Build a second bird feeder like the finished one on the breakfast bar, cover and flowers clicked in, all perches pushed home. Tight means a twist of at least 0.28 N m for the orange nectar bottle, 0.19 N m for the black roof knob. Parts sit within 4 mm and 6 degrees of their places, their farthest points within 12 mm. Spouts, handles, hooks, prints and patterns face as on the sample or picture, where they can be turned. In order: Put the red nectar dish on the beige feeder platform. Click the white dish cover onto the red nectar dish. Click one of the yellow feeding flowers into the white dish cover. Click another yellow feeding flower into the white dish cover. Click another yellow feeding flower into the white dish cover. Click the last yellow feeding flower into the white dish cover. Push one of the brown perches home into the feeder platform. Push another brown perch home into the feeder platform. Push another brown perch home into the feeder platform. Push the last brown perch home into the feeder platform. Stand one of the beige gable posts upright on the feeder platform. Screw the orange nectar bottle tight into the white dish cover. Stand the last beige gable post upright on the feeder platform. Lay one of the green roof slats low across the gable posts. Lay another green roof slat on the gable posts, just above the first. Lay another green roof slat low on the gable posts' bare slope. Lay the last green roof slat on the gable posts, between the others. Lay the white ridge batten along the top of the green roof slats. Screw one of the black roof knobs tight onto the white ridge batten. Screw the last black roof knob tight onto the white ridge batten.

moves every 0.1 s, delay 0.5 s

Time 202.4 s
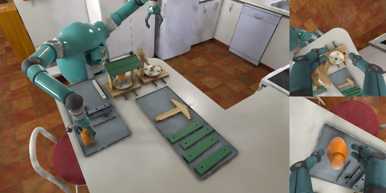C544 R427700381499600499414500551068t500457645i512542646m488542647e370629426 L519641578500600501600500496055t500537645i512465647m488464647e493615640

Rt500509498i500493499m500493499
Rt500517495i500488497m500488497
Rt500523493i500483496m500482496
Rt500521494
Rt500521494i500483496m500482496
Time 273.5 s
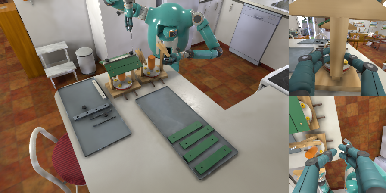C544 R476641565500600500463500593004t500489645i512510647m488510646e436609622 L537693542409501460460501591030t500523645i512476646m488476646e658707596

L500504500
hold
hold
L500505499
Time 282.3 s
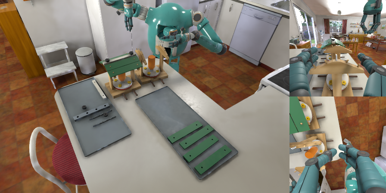C544 R476641565500600500463500593004t500489645i512510647m488510646e436609622 L541655543408500461461505592103t500561645i512441647m488441647e658693583

L495498498535491486500t500494500i500511500m500512500e477454471
L495499498535488485500t500492500i500512500m500512500
L495500497534486484500t500491500i500512500m500511500
L495499497533484484500t500488500i500506500m500505500
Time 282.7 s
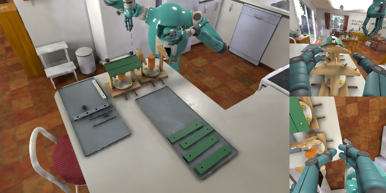C544 R476641565500600500463500593004t500489645i512510647m488510646e436609622 L541650543409510460459494591078t500547646i512452647m488453647e656685577

L494500497531481483500t500488500i500506500m500504500
L494500498529479482500t500497499i500504499m500503499
L494500497527477481500t500488497i500513497m500512497
L494500497524476480500t500497499i500503499m500502499e462454498
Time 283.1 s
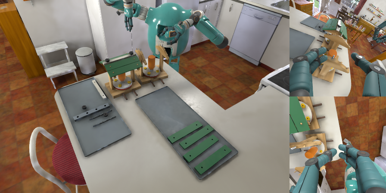C544 R476641565500600500463500593004t500489645i512510647m488510646e436609622 L540649542420547463444462573059t500542646i512465647m488467647e647667565

L494501497522474479500t500487497i500508498m500507498e466443505
L495501497519473479500t500501501i500495501m500495501e466442510
L495502497516474479500e463449514
L496505497513477481500e463463514
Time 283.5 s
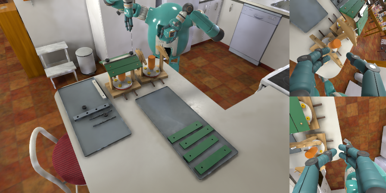C544 R476641565500600500463500593004t500489645i512510647m488510646e436609622 L538649541444579474418453533039t500530646i512473647m488474647e631648558

L498505497507484488500t500502501m500498501e473479509
L499507498503492494500e486492504
L500504499501497498500e495497502
hold
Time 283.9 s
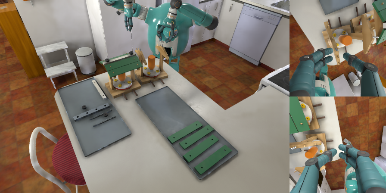C544 R476641565500600500463500593004t500489645i512510647m488510646e436609622 L537650541479597489404477486024t500522643i512480645m488480645e615626560

hold
hold
L500504499
L500507499500501500500
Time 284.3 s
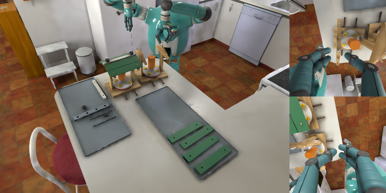C544 R475641565500600500463500593004t500489645i512510647m488510646e436609622 L536652540499600500408499461034t500526645i512475646m488475646e604616564

L499512499
L498515500
L498518500
L499518499
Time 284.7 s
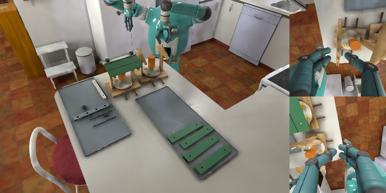C544 R475641565500600500463500593004t500489645i512510647m488510646e436609622 L536652540500600500408500460034t500526645i512475646m488475647e603616564

L500517500
L500516500
L500512500
L500508500
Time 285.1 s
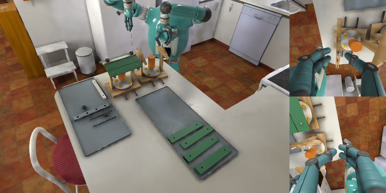C544 R476641565500600500463500593004t500489645i512510647m488510646e436609622 L535657540500600500408500461034t500526645i512475646m488475647e604618563

L500504500
hold
hold
hold
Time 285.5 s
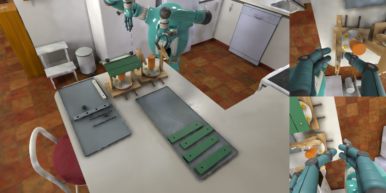C544 R476641565500600500463500593004t500489645i512510647m488510646e436609622 L535664540500600500408500461034t500526645i512475646m488475647e605622562

hold
L500499501
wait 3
Lt500496500i500503500m500504500
Li500504500m500505500
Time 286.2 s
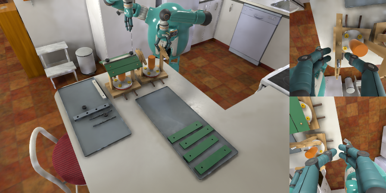C544 R475641565500600500463500593004t500489645i512510647m488510646e436609622 L535666540500600500408500461034t500526645i512475646m488475647e605623561

Lt500495500i500504500m500505500
Lt500496500i500504500m500505500
Lt500496500i500504500m500505500
Lt500496500i500504500m500505500
Lt500496500i500504500m500505500
Lt500496500i500504500m500505500
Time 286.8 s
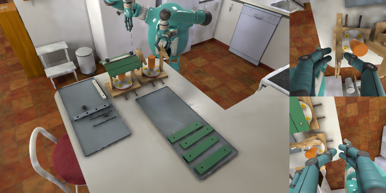C544 R476641565500600500463500593004t500489645i512510647m488510646e436609622 L535666540500600500408500461029t500523645i512477646m488478647e605622561

Lt500496500i500504500m500505500
Lt500496500i500504500m500505500
Lt500501500i500504500m500501500
Li500504501
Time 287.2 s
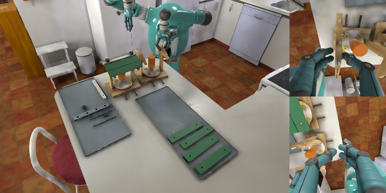C544 R476641565500600500463500593004t500489645i512510647m488510646e436609622 L535666540500600500408500461019t500519645i512481646m488483647e605622561

Li500502500m500500499
Lt500486495i500507497m500510496
Lt500474488i500516492m500519491
Lt500467481i500522488m500525487
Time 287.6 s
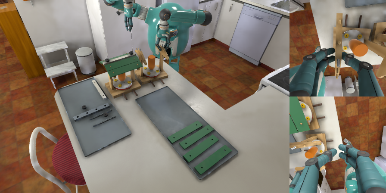C544 R475641565500600500463500593004t500489645i512510647m488510646e436609622 L535666540500600500408500461012t500515646i512486646m488487647e605622561

Lt500470482m500525487
Li500523488m500526487
hold
hold
L500500500
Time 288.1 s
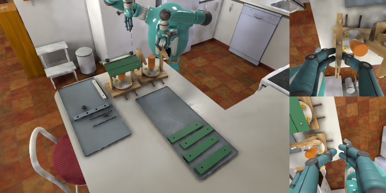C544 R475641565500600500463500593004t500489645i512510647m488510646e436609622 L535666540500600500408500461008t500514645i512488646m488489646e605623561

L500502501
L500504502
L500505502501500499500
L500506502
L500507501
L501507500500500500500
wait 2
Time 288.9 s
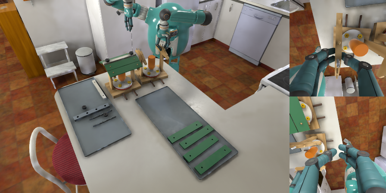C544 R476641565500600500463500593004t500489645i512510647m488510646e436609622 L535666540500600500408500461007t500513645i512489646m488489646e605623561

hold
L500504499t500485493i500512495m500514495
L500502499t500500501i500501500m500501500
L500501500t500501500i500499500m500499500
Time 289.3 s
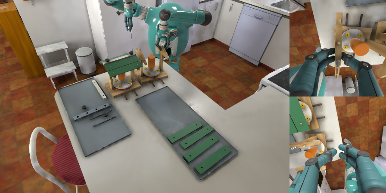C544 R475641565500600500463500593004t500489645i512510647m488510646e436609622 L535667541500600500408500461007t500513644i512488646m488489646e605623561

L500500500t500502500i500497500m500497500
Lt500503499i500497500m500496500
L500500500t500508500i500491500m500490500
Lt500518500i500484500m500483500
L500498500i500483501m500483500
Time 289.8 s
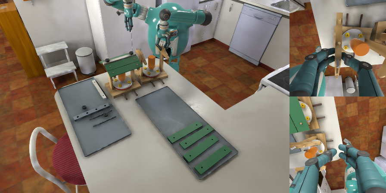C544 R476641565500600500463500593004t500489645i512510647m488510646e436609622 L535666541500600500408500461008t500514645i512488646m488488647e605623561

L500493499i500487500
L500486499t500505500
L502475500
L507466500500501500500i500499500
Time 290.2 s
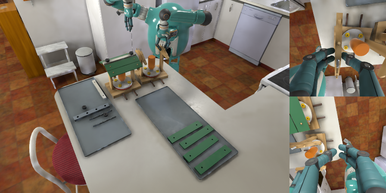C544 R476641565500600500463500593004t500489645i512510647m488510646e436609622 L535666541500600500408501461017t500518645i512484646m488484647e605623561

L518461500500502500500e511473510
L530461500500503500500e522467513
L543463500500504500500e535470514
L552470501500504499500e543474516
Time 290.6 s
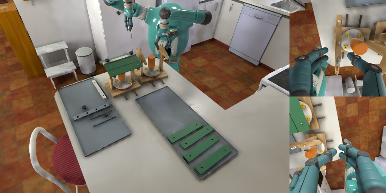C544 R476641565500600500463500593004t500489645i512510647m488510646e436609622 L535663541500600500408501461049t500534645i512467647m488467647e605621562

L559480500500505499500e550485514
L563487500500505499500e552491515
L565493501501505500500e554495518
L567496501501505500500e554499521
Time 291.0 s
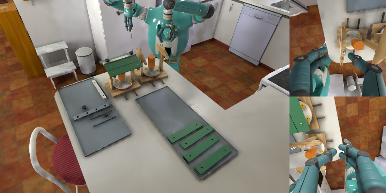C544 R475641565500600500463500593004t500489645i512510647m488510646e436609622 L543647541500600500407500464051t500534645i512466646m488467647e609610566

L567500501501505499500e552508520
L566498501500505499500
L567500501500505499500
L567499501500505499500
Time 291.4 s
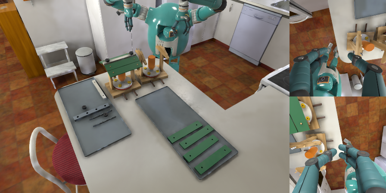C544 R475641565500600500463500593004t500489645i512510647m488510646e436609622 L567638541501600500405501470051t500534645i512466646m488467647e630603572

L567501501500505499500
L565503501500505499500
L563506501501505499500
L559509500501505499500e524511525
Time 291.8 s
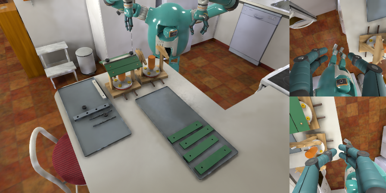C544 R476641565500600500463500593004t500489645i512510647m488510646e436609622 L596637542501600500403501478051t500534645i512466646m488467647e652605581

L543509500
L526506500499502500500
L511503500
hold
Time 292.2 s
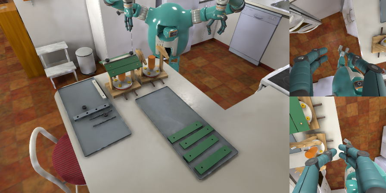C544 R476641565500600500463500593004t500489645i512510647m488510646e436609622 L624637543501600500401501485051t500534645i512466646m488467647e669611592

hold
hold
hold
hold
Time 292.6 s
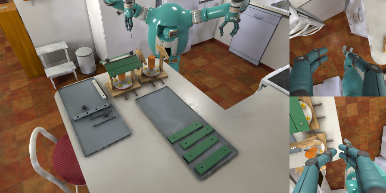C544 R476641565500600500463500593004t500489645i512510647m488510646e436609622 L644641543501600500400501490051t500534645i512466647m488467647e677615600

B500502498
B501506495
B502510491
B504513487
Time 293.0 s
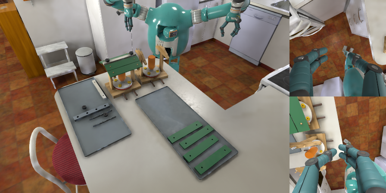C544 R476641565500600500463500593004t500489645i512510647m488510646e436609622 L644641543501600500400501490051t500534645i512466647m488467647e677616600

B505517483
B505521480
B505524478
B506527475
B507530472
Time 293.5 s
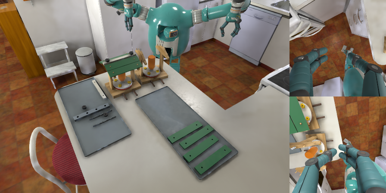C544 R476641566500600500464500593004t500489645i512510647m488510646e438609623 L644641541501600500400501492051t500534645i512466647m488467647e678615598

B508532469
B509534467
B510536466
B510538464
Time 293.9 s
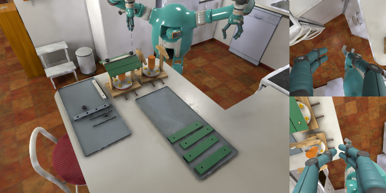C544 R479641566500600500469500595004t500489645i512510647m488510646e444609626 L646641532501600500400501498051t500534645i512466646m488467647e683616587

B510538464
B510539463
B510538463
B510538464
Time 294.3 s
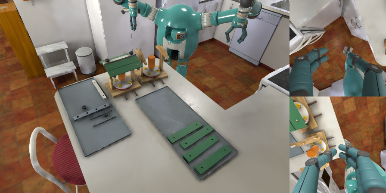C544 R484641568500600500478500598004t500489645i512510647m488510646e454609631 L647641519501600500400501506051t500534645i512466646m488467647e689616570

B509538464
B509536466
B509534467
B508533469
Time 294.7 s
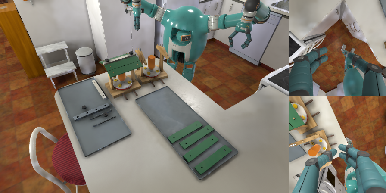C544 R490641569500600500489500599004t500489645i512510647m488510646e467609634 L647641503501600500402501517051t500534645i512466646m488467647e694616549

L499500500500500499500 B508531470
B507528473
L500500500500500500500 B506525476
B505522479
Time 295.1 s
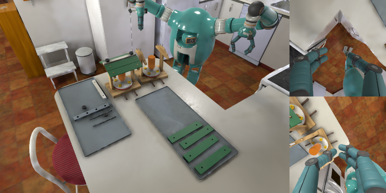C544 R496641569500600500499500600004t500489645i512510647m488510646e481609637 L645641487501600500404501528051t500534645i512466647m488467647e696616528

B504518483
B504515486
B503511490
B502507493
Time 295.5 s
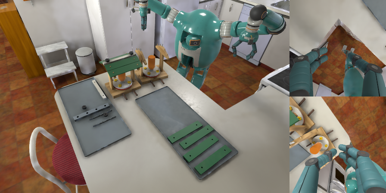C544 R501641569500600500508500600004t500489645i512510647m488510646e492609638 L642641473502600500407502536051t500534645i512466647m488467647e697615510

B500503497
B500502498
B501505496
B503509492
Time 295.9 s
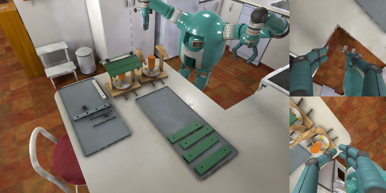C544 R504641569500600500514500599004t500489645i512510647m488510646e498609638 L640641466502600500409502541051t500534645i512466647m488467647e696615499

B504513488
B506517485
B507521482
B507524479
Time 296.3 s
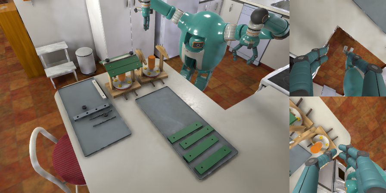C544 R505641569500600500515500599004t500489645i512510647m488510646e500609638 L639641464502600499410502543051t500534645i512466647m488467647e696615496

B508527476
B509530474
B511532472
B511534470
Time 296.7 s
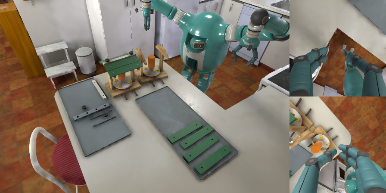C544 R506641568500600500518500598004t500489645i512510647m488510646e504609638 L637641459502600499411502545051t500534645i512466647m488467647e695616489

B512535468
B512537467
B512538466
B513539465
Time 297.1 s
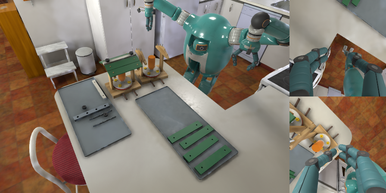C544 R510641566500600500525500597004t500489645i512510647m488510646e513609636 L633641448502600499414502552051t500534645i512466647m488467647e693615475

B513538465
B513537466
B512537467
B511536468
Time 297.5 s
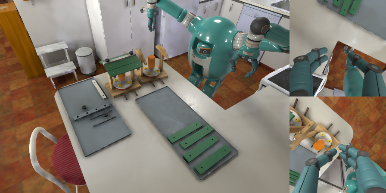C544 R515641563500600500534500594004t500489645i512510647m488510646e524609632 L626641434502600499420502559051t500534645i512466647m488467647e688615455

B511535470
B511533471
B510530473
B509527475
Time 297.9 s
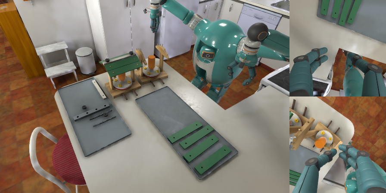C544 R520641559500600500544500590004t500489645i512510647m488510646e536609627 L616641419501600499426502567051t500534645i512466647m488467647e681615433

B508524479
B506521482
B505517485
B504513487
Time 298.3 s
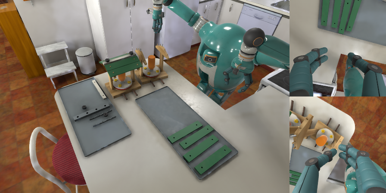C544 R524641555500600500552500586004t500489645i512510647m488510646e546609621 L607641407501600499433502574051t500534645i512466647m488467647e672615415

B503510491
B502506495
hold
hold
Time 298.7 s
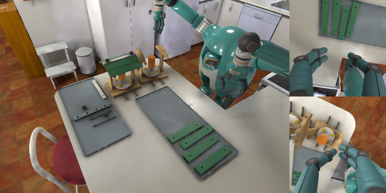C544 R526641552500600500557500582004t500489645i512510647m488510646e553609616 L599641399501600499438502578051t500534645i512466646m488467647e665615402

hold
hold
hold
L498506496
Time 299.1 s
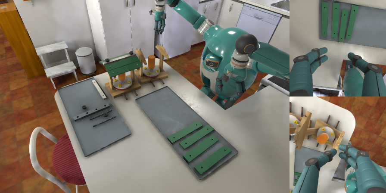C544 R527641551500600500560500580004t500489645i512510647m488510646e555609614 L596641395501600499440502580051t500534645i512466646m488467647e662615397

L494514493
L489530487
L485545482500501500500
L482554478
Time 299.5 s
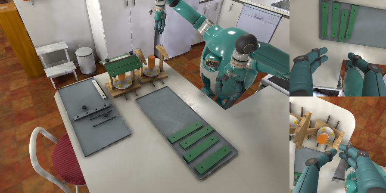C544 R527641551500600500560500580004t500489645i512510647m488510646e555609614 L596641396501600499440502580051t500534645i512466646m488467647e662615397

L481557477
L481559477500501501500
L482558477e486513496
L482558477e481513497
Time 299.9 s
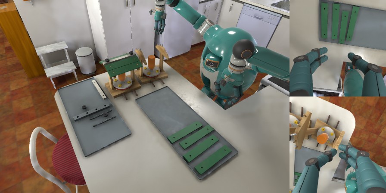C544 R527641551500600500560500580004t500489645i512510647m488510646e555609614 L593648393501600499440502580051t500534645i512466647m488467647e661617397

L482557477e479514498
L483555479499501501500
L485551482
L490538489
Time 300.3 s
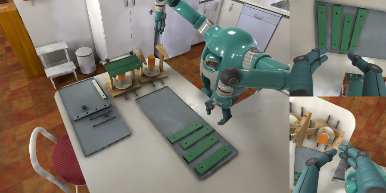C544 R527641551500600500560500580004t500489645i512510647m488510646e555609614 L585672383501600499441502581051t500534645i512466646m488467647e657623394

L495521494
L498508498
L500503500500500500500
hold
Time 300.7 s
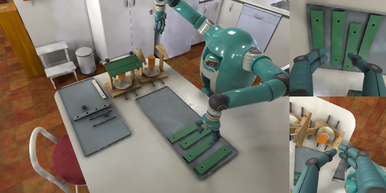C544 R527641551500600500560500580004t500489645i512510647m488510646e556609614 L578696373501600499442501581051t500534645i512466647m488467647e648630393

hold
L501502498499500499500
L503504495498501498500
L505509493497501498500
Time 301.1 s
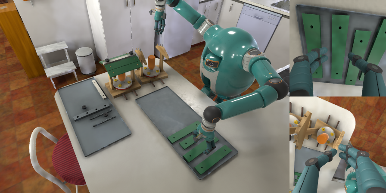C544 R527641551500600500560500580004t500489645i512510647m488510646e555609614 L575707370501600499442502581051t500534645i512466647m488467647e644634393

L506511493496500498500
L505510495497500498500
L503506496
L503503496
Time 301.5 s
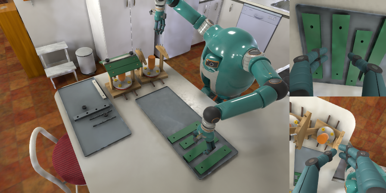C544 R527641551500600500560500580004t500489645i512510647m488510646e555609614 L575708369502600498442503582051t500534645i512466647m488467647e643635393

L504502495
L503500496
L501498499501500500500t500499501
L497497504502500502500
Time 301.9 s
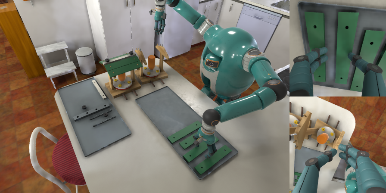C544 R527641551500600500560500580004t500489645i512510647m488510646e555609614 L577712367505600494443508582051t500535645i512466647m488467647e643636393

L494496508503500503500
L494498508503500502500
L496499506503500501500
L498500503
